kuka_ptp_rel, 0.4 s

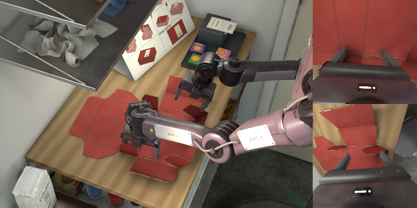R joints -6 5 -23 102 23 -81 91, 446 -128 916, 25 0 -97, -97 0 -25, 92. L joints 39 -2 -27 33 -38 -65 -31, 561 73 835, 0 0 -100, -100 -1 0, 105. Torso joints 905. Base. Camera 207 915 2135, 22 -62 -76, -94 -33 0

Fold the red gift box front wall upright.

R: PTP_REL {A1 -6.24, A2 8.58, A3 -15.09, A4 4.63, A5 9.22, A6 8.19, A7 7.63}
R: GRIP(91.8)
L: PTP_REL {A1 0.03, A2 0.00, A3 0.03, A4 -0.06, A5 0.00, A6 0.02, A7 -0.05}
L: GRIP(105.1)
